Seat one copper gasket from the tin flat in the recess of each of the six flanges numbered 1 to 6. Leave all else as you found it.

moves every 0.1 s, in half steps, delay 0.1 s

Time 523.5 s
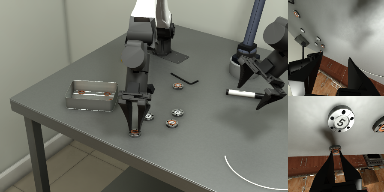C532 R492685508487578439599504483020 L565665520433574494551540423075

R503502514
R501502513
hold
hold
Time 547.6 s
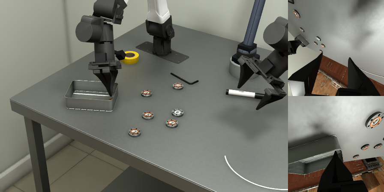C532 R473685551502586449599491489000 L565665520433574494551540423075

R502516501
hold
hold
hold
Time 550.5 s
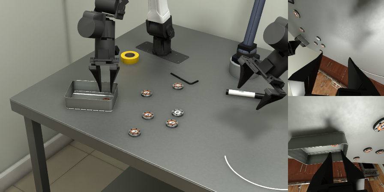C532 R469683552495588453600506499028 L565665520433574494551540423075

R499536502
R503522499
R500514500
R499510502
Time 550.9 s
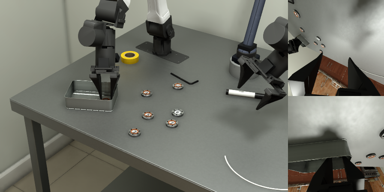C532 R469688552494588453600506499028 L565665520433574494551540423075

hold
R504508502501498498491
hold
hold
R501508503502500501491
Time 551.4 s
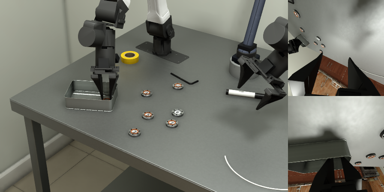C532 R469688551495588453600505499021 L565665520433574494551540423075

hold
hold
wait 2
R497476503500500500500
R497446501497500501500
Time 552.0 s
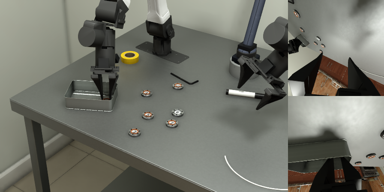C532 R469688551494588452600506499020 L565665520433574494551540423075

R510416491
R528406481495498502500
R561428470491496501500
R595462462489492500500
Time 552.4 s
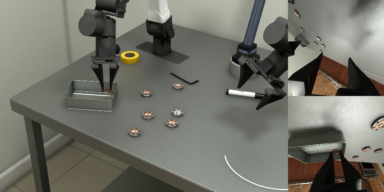C532 R471678551495588452600506499020 L565665520433574494551540423075

R618490459490492498500
R626504461490492498500
R627520463492494499500
R625530462493494497500
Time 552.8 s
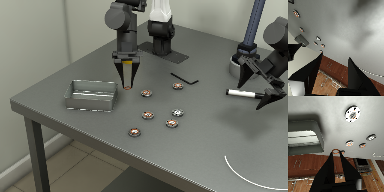C532 R489674543498584446600505503020 L565665520433574494551540423075

R625534462493492497500
R620534460492492499500
R608536466492494499500
R590538473494494498500
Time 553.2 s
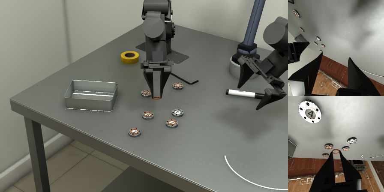C532 R510678537501582442600504507020 L565665520433574494551540423075

R564536484496496498500
R539530491
R519522497
hold
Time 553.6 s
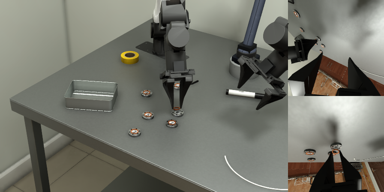C532 R522684533503580440599503510020 L565665520433574494551540423075

hold
hold
R502500501497500503500
R501498498493498506500
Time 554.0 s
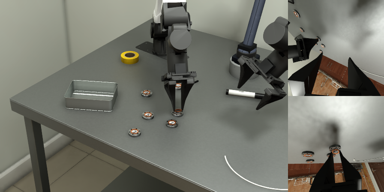C532 R523684532503579439599503510020 L565665520433574494551540423075

R500504500
R499510502497500503500
R499510502
hold
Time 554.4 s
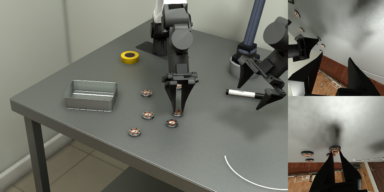C532 R523685532502577437599506510020 L565665520433574494551540423075

hold
hold
R496506514503500503500
R494504519
R492504518
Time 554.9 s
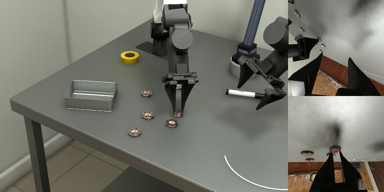C532 R523685532501577436599506510020 L565665520433574494551540423075

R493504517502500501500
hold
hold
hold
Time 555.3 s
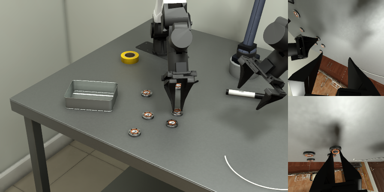C532 R522685534501577436599507510020 L565665520433574494551540423075

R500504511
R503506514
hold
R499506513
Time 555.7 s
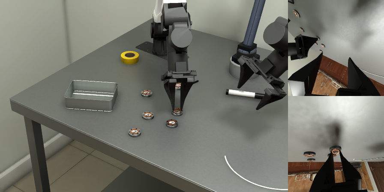C532 R522685534501577436599507510020 L565665520433574494551540423075

hold
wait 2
R498506510
R499508513504500502510
R502508512504500502508
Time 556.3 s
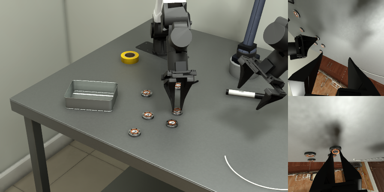C532 R522685535501577436599507510020 L565665520433574494551540423075

hold
hold
R499506508
R500500500506500496500
R505494489508500492491
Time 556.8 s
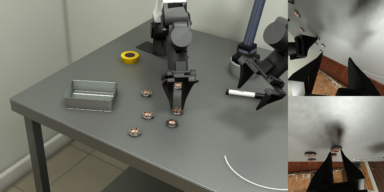C532 R522685535501577436599507509028 L565665520433574494551540423075

R504492486
R500494489502502494495
hold
R498502499
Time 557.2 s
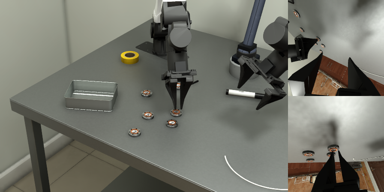C532 R522684533504578438599503510014 L565665520433574494551540423075

R499504502500500500500
R499506506
R497508512
R495510517
R499506513498500499500
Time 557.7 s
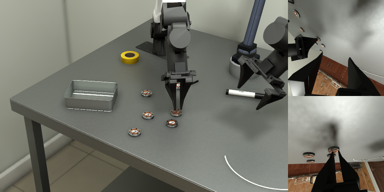C532 R522685534504578438600503510014 L565665520433574494551540424075

R499502508
hold
hold
R498498504
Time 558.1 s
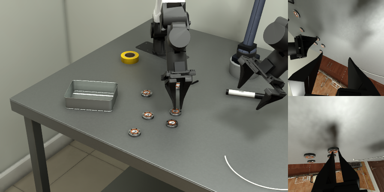C532 R522685535504578437600503510014 L565665520433574494551540423075

R499472502500500500500
R499442502
R498406506500500500500
R498386514504498500526
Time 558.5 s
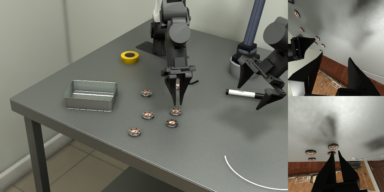C532 R522680536504578438599503510014 L565665520433574494551540424075

R495394533510498502500
R494418545514498502500
R492450549516500503500
R496472540514500502500
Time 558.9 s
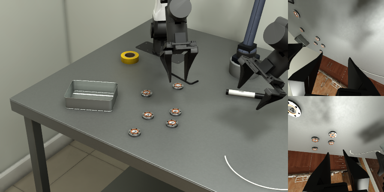C532 R522664541504582443599503511040 L565665520433574494551540423075

R494484524508500501500
hold
hold
hold
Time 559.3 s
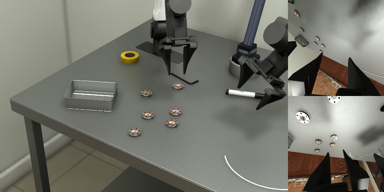C532 R521662545503585448599503511040 L565665520433574494551540423075

hold
hold
hold
hold
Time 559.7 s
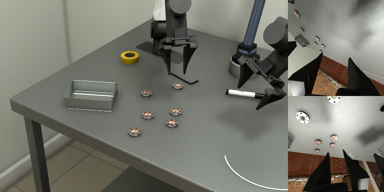C532 R521662545503585448599503511040 L565665520433574494551540423075

hold
hold
hold
hold
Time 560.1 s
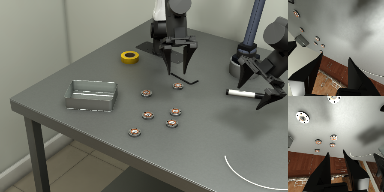C532 R521662545503585448599503511040 L565665520433574494551540423075

done
